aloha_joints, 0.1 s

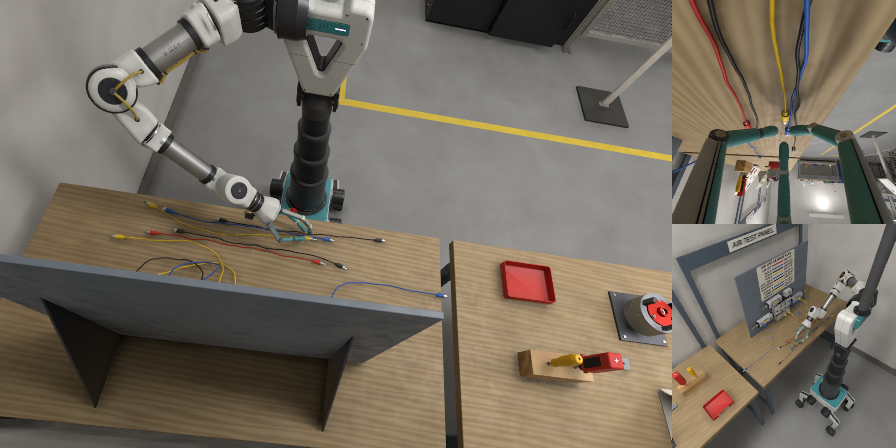R joints 78 46 -135 110 -14 4 1, 395 20 847, 3 73 -68, -88 34 33, 20, tips 0 -17 199, 14 8 198, -14 8 199. Torso joints 456. Base. Camera 911 23 1964, -45 7 -89, -10 99 13
[1.365, 0.803, -2.357, 1.916, -0.239, 0.072, 0.026, 0.11, 0.000, -0.017, 0.199, 0.014, 0.008, 0.198, -0.014, 0.008, 0.199, 0.456, 0.000, 0.000, 0.000]

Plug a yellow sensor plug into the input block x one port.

[1.298, 0.771, -2.322, 1.859, -0.241, 0.073, 0.004, 0.07, 0.000, -0.013, 0.198, 0.009, 0.005, 0.197, -0.008, 0.005, 0.197, 0.456, 0.000, 0.000, 0.000]
